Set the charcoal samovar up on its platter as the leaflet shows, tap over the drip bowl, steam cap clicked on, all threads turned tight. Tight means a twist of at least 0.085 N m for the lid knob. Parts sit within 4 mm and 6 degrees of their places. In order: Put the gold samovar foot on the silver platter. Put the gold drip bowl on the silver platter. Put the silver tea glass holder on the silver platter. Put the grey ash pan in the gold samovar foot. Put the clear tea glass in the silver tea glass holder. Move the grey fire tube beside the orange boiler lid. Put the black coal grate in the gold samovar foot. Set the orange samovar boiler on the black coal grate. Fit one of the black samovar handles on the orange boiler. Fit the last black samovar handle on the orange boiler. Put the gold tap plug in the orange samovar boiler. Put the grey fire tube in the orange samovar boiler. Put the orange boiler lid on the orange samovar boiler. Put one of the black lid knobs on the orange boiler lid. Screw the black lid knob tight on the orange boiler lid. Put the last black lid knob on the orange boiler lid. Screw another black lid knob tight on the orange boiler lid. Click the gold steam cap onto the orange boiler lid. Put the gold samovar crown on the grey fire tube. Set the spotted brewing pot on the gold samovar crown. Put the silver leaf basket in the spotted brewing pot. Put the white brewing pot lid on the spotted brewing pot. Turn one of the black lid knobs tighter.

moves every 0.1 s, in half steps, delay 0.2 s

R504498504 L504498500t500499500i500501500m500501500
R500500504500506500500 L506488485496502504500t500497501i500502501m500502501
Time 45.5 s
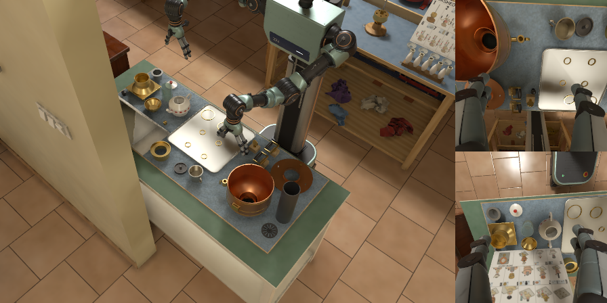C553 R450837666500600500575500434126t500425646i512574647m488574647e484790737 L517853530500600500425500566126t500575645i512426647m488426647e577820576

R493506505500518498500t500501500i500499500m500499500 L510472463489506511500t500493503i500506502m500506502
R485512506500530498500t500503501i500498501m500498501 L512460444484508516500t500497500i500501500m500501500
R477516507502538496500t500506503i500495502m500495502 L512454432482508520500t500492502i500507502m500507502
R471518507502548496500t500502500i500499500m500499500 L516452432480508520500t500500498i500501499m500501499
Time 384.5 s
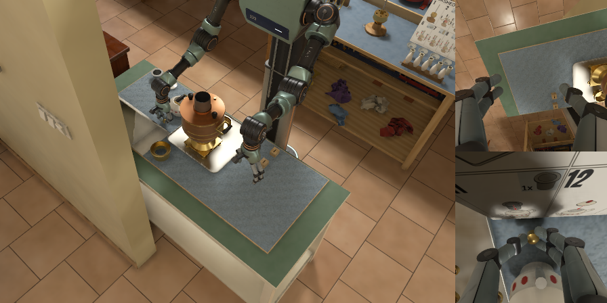C553 R432904610500600501424500565010t500487645i512513646m488514648e486815660 L530822472500600499444501583093t500555645i512445646m488446647e573781538

R449450542
R469444524
R496440498
R525444475
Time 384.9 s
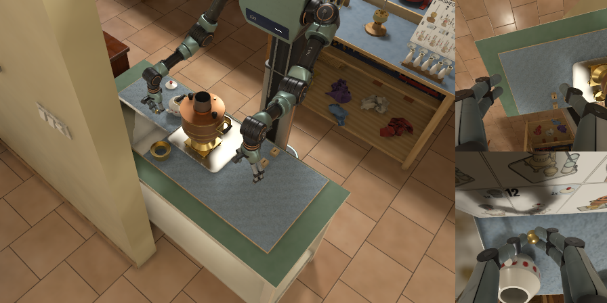C553 R422895617500600500424500565010t500487645i512513646m488514648e481814665 L529822472500600499444501583093t500555645i512445646m488446647e573780538

R542450461t500513495i500491497m500488495
R540462463t500514494i500490496m500487494
R531472472t500513495i500491497m500488495
R518486486t500511496i500493497m500489496
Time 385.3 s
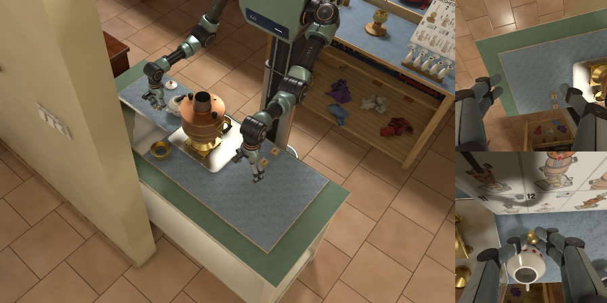C553 R428883610500600500424500565010t500487645i512513646m488513647e485815666 L530822472500600499444501583093t500555645i512445646m488446647e573780538

hold
hold
hold
hold
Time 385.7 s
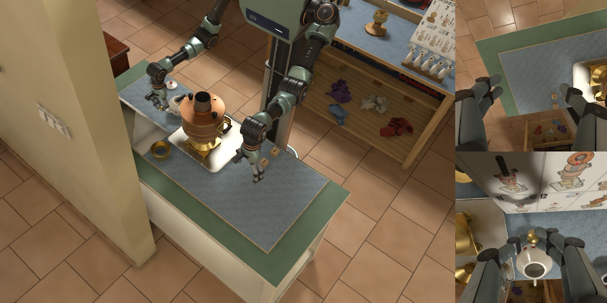C553 R431882608500600501424500565010t500486646i512513646m488514647e486816665 L529822472500600499444501583093t500555645i512445646m488446647e573780538

B494502500
B483505500
B470508500
B460510500
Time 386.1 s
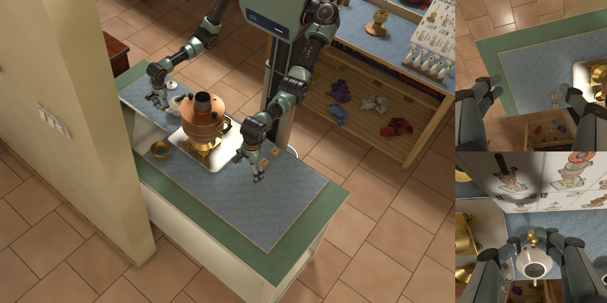C553 R432883609501600501424500565010t500486646i512513646m488514647e489816667 L531822473501600500444501583093t500555645i512445646m488446647e576781540

B451513500
B444515500
B439517500
B438517499
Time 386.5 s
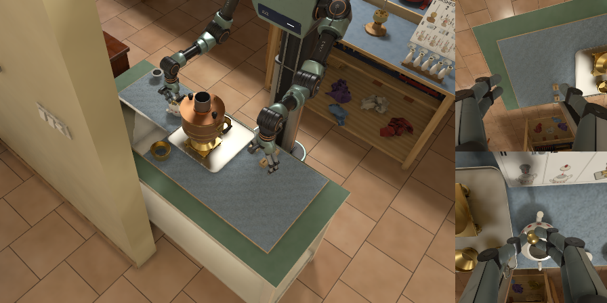C553 R451882622500600500424500565010t500486646i512513646m488514647e507816679 L550821487500600499444501583093t500555645i512445646m488446647e593781552

B439516499
B445515500
B450514500
B458511500
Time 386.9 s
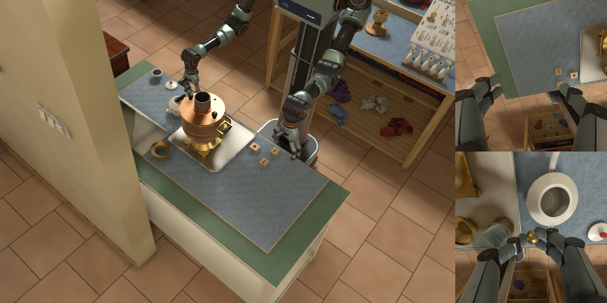C553 R471882636500600500424500565010t500486646i512513646m488514647e524816691 L570821500500600499444501583093t500555645i512445646m488446647e610781564

B468508500
B480505500
B492502500
hold
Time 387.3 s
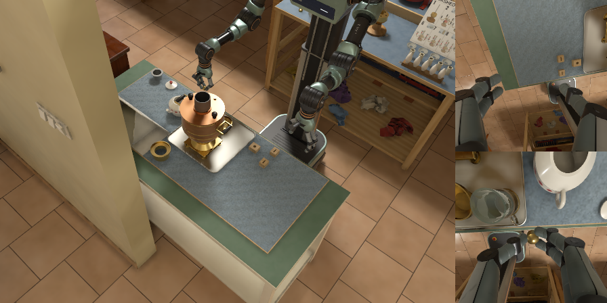C553 R486881646500600500424500565010t500486646i512513646m488514647e541816702 L585821511500600499444501583093t500555645i512445646m488446647e627780576

hold
hold
hold
hold
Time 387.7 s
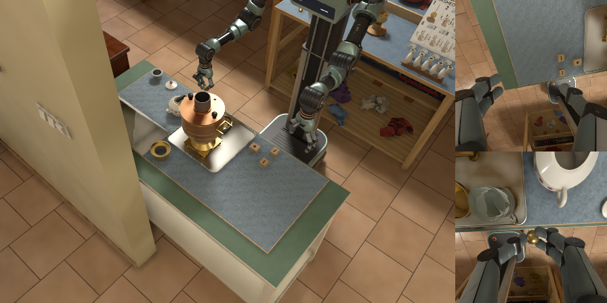C553 R485882645500600501424500565010t500486646i512513646m488514647e541816702 L583822510500600499444501583093t500555645i512445646m488446647e627780576

hold
hold
hold
hold
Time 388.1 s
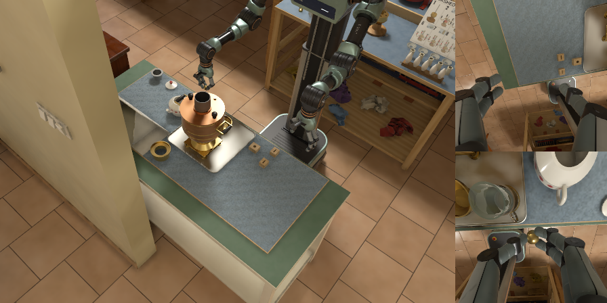C553 R486882646500600500424500565010t500486646i512513646m488514647e542816703 L585821511500600499444501583093t500555645i512445646m488446647e628781576

R500468502
R504436502
R505416493
R508404479t500513494i500492497m500488495
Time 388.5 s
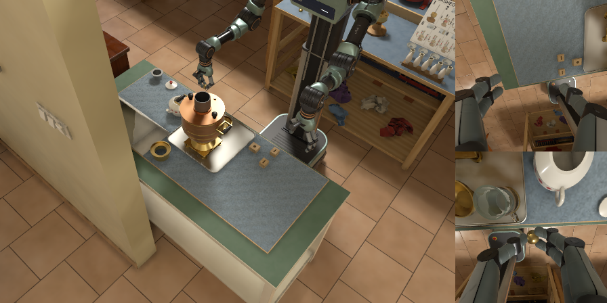C553 R486876646500600500424500565010t500486646i512513646m488514647e541816704 L584822510500600499444501583093t500555645i512445646m488446647e628781576

R509408459t500515494i500491497m500487495
R513422440t500516493i500490496m500486494
R515436424t500513494i500491497m500487495
R518444415t500511496i500493498m500489496
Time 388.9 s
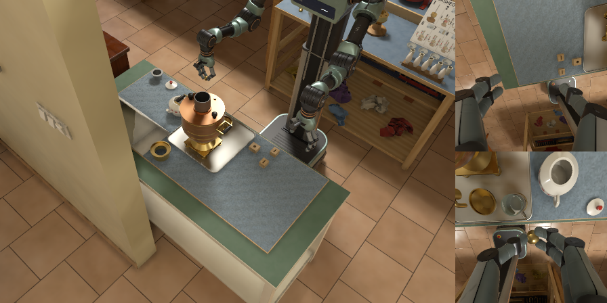C553 R487858639500600500424500565009t500487646i512513646m488514647e540815699 L584821511500600499444501583093t500555645i512445646m488446647e628780576

R520448411
R522450411
R522452411t500511495
R520452411
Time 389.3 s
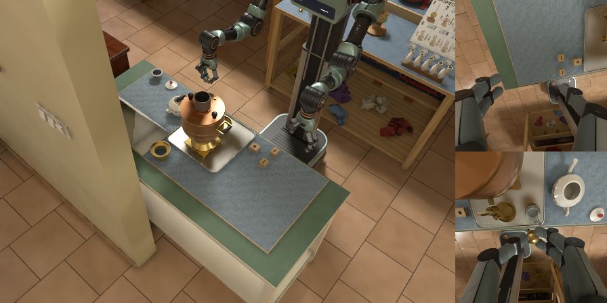C553 R492845618500600501424500565010t500487646i512513647m488514647e541806677 L584822510500600499444501583093t500555645i512445646m488446647e628781576

R518452409
R518454411
R519464419
R515478436t500513495i500491497m500488495
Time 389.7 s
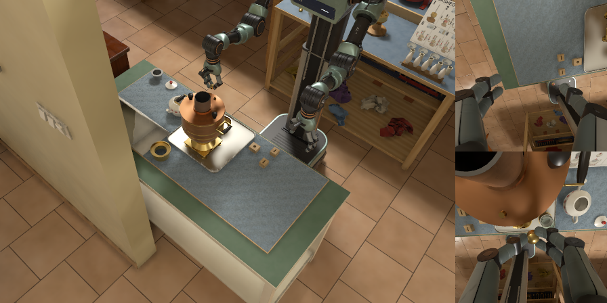C553 R496835597500600501424499565010t500487646i512513647m488514647e541793661 L584822510500600499444501583093t500555645i512445646m488446647e628781576

R511500458i500491496
R506520485t500515494i500490496m500486494
R502518500t500513494i500491496m500487495
Rt500511496i500493498m500489496
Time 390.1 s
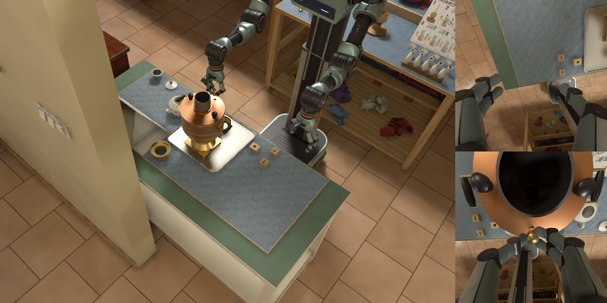C553 R498835587500600501424499565009t500487646i512513646m488513647e541785654 L585822510500600499444501583093t500555645i512445646m488446647e628781576

hold
hold
Rt500513494i500491496m500488495
R500502504t500517492i500489495m500485494
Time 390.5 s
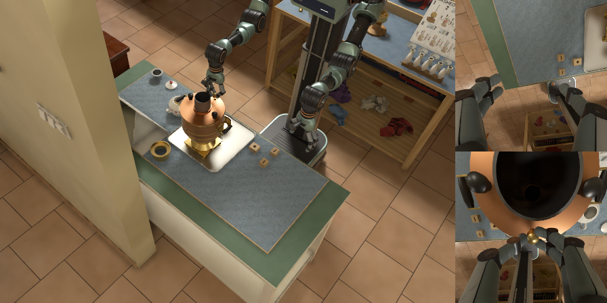C553 R498836587500600501424500565010t500486646i512513647m488513647e541785654 L584822510500600499444501583093t500555645i512445646m488446647e628781576

R501508506i500488495
R503510506
R503508506
R502508504
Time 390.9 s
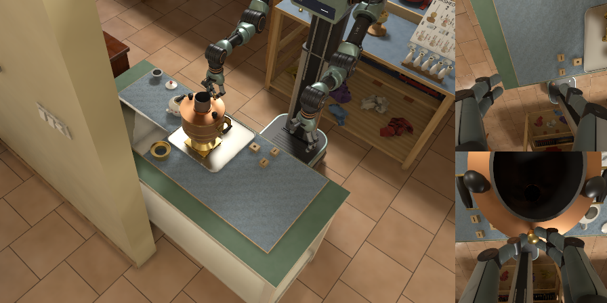C553 R498838587500600501424500565009t500487646i512513646m488513647e541785655 L584822510500600499444501583093t500555645i512445646m488446647e628781576

R500510504502502500500
R500508504
R500508504
R500510504
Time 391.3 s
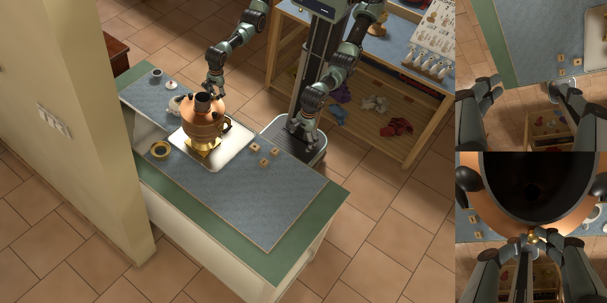C553 R498840587500600502425499566009t500487646i512513646m488513647e541785655 L584822510500600499444501583093t500555645i512445646m488446647e628781576

R500508504
R500510504t500517492i500488495m500484493
R500516504t500520490i500486494m500482492
R501516506t500523488i500484493m500480491
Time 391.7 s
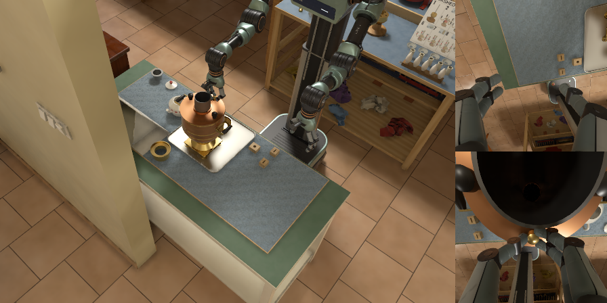C553 R498842587500600501425499566009t500487645i512513646m488513647e540785654 L585821511500600499444501583093t500555645i512445646m488446647e628781576

hold
R500514504
hold
hold
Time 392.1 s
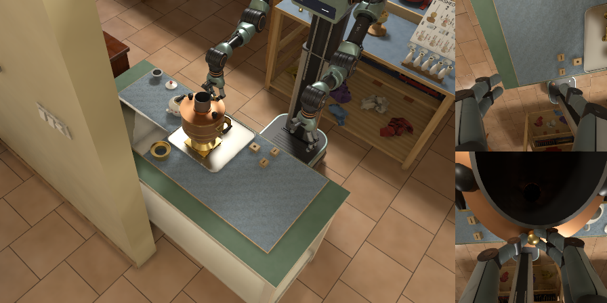C553 R498842587500600501425499566008t500488645i512512646m488513647e540785654 L585821511500600499444501583093t500555645i512445646m488446647e628780576

R501510506
R501506506
hold
hold
hold
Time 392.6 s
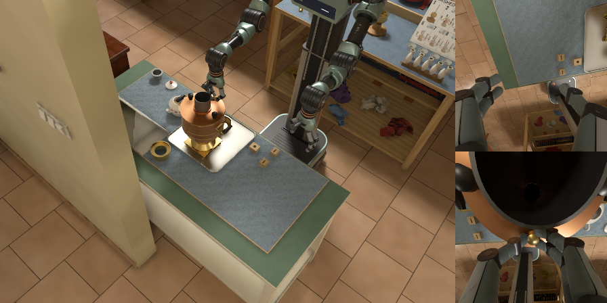C553 R498842587500600501425499566008t500488645i512512646m488513647e540785654 L585822510500600499444501583093t500555645i512445646m488446647e628780576

R499504508
R497504510
R495504513
R494504515
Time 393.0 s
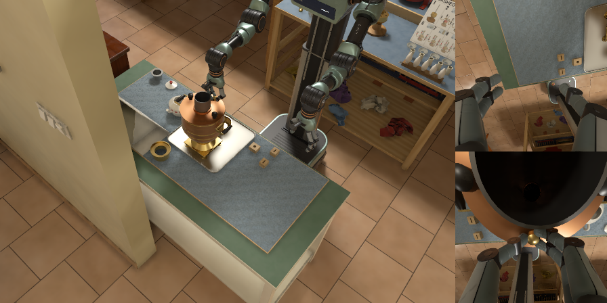C553 R498842587500600501425499566008t500487645i512512646m488513647e540785655 L585822510500600499444501583093t500555645i512445646m488446647e628781576

R492504515
R494504515
R495504511500500500500
R499502508
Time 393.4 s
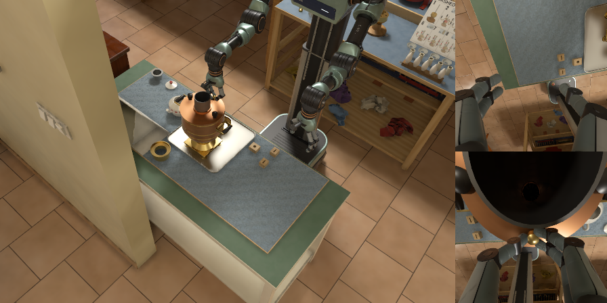C553 R497842588500600501425499566008t500487645i512512646m488513647e540786656 L585822510500600499444501583093t500555645i512445646m488446647e628781576

hold
hold
hold
R497504508
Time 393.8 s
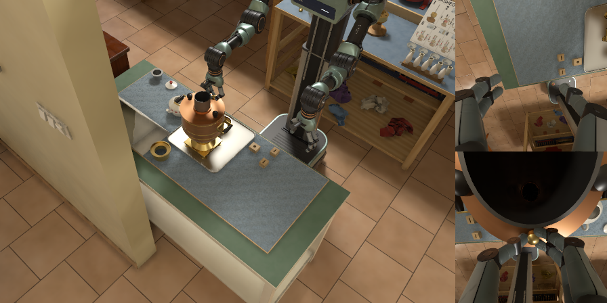C553 R497842589500600501425499566008t500487645i512512646m488513647e540787656 L585822510500600499444501583093t500555645i512445646m488446647e628781576

R495504509
R491502511
hold
hold
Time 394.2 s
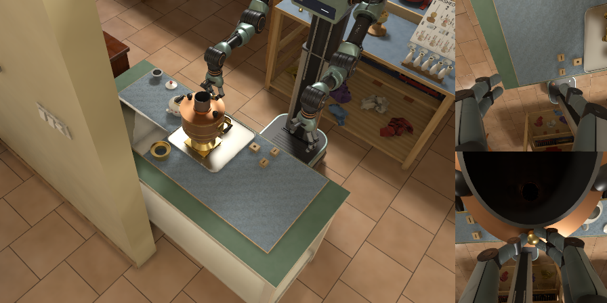C553 R497842589500600501424499566008t500487645i512512646m488513647e540787656 L585822510500600499444501583093t500555645i512445646m488446647e628781576

R496502504
R498502504
hold
hold
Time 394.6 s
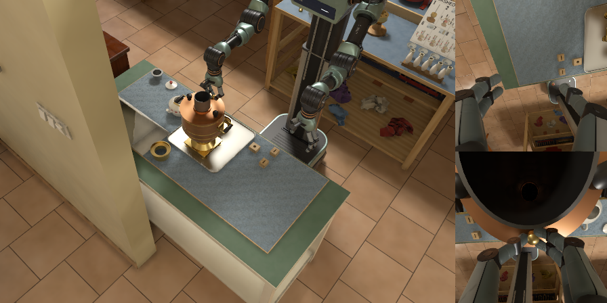C553 R497842589500600501425499566008t500487645i512512646m488513647e540786656 L585822510500600499444501583093t500555645i512445646m488446647e628781576

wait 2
R500502502
hold
R502502502
hold
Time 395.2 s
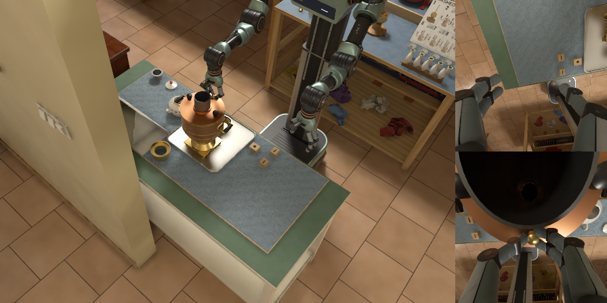C553 R497842589500600501425499566008t500487645i512512646m488513647e540786656 L585821510500600499444501583093t500555645i512445646m488446647e628781576

hold
Rt500512495i500492497m500489496
Rt500501500i500499500m500499500
Rt500499500i500501500m500501500
R502504504t500497500i500502500m500502500
Rt500497500i500503500m500503500
Rt500494500i500506500m500506500
Rt500493500i500506500m500506500
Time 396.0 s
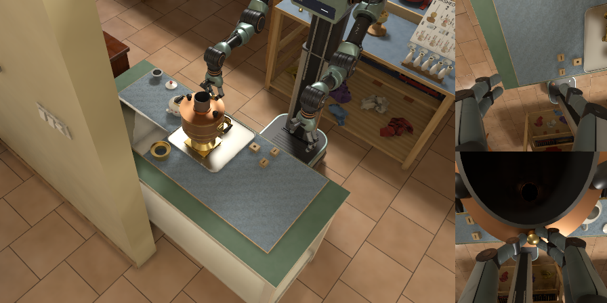C553 R497842589500600501425499566013t500485645i512515646m488515647e540786656 L585822510500600499444501583093t500555645i512445646m488446647e628781576

Rt500492500i500504500m500506500
Ri500501500
Rt500495501i500501501m500504500
R502488504t500499500m500499500
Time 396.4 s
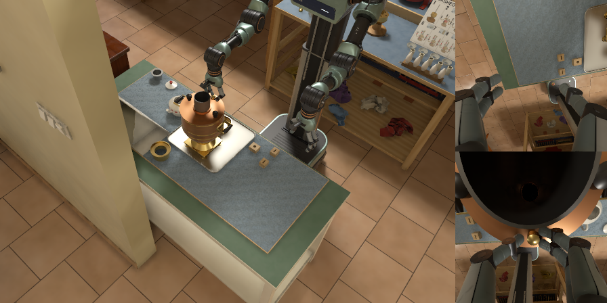C553 R497842589500600501425499566025t500478645i512520646m488520646e540786656 L585822510500600499444501583093t500555645i512445646m488446647e628781576

R502464504t500505499i500497499m500495499
R500448504498494502500i500497499m500495499
R502448504499486506500t500502500i500499499m500499500
R504452502499480510500t500494501i500506501m500506501
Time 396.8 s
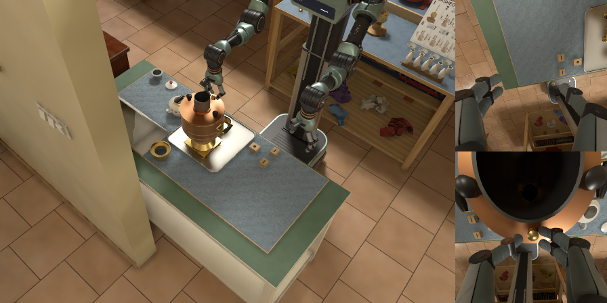C553 R496836589499600501423499564020t500481644i512518646m488518646e540786655 L584822510500600499444501583093t500555645i512445646m488446647e628781576

R502456498497478512500t500492501i500507501m500508501
R499460492497476512500t500491501i500509501m500509501
R496462486497476510500
R494462485495474511500t500494500i500507500m500507500
